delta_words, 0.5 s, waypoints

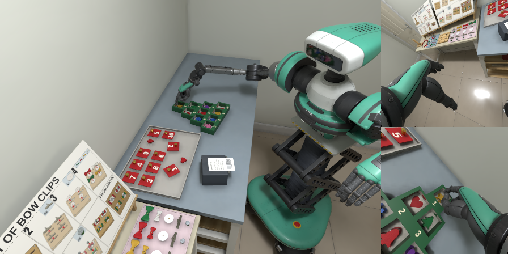R -27 876 1287, 14 99 0, -99 14 4, 0, tips 33 78 94, 29 110 122, 5 40 64, -10 37 59, -22 37 55. L 473 609 448, 1 100 1, 91 -1 42, 96, tips 15 12 123, 21 -106 124, 4 -106 125, -13 -107 122, -28 -104 102. Base. Camera 928, 0 64 77, 100 0 0

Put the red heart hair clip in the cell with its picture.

R up 8 away 1 tipaway 0t500501499i500500500r500500500l500500500 B500500500
